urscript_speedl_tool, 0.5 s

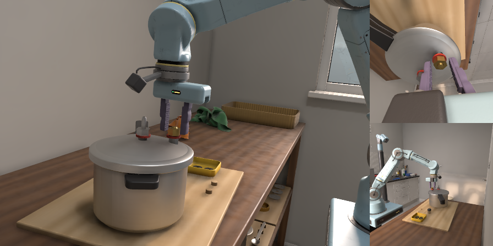R -24 143 638, -1 100 1, 90 1 -44, 32. Camera 335, 2 21 98, 100 -8 0

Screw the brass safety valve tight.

speedl(in_tool([-0.029, 0.016, 0.000, 0.00, -0.01, -2.18]), a=5)
rq_move(140)
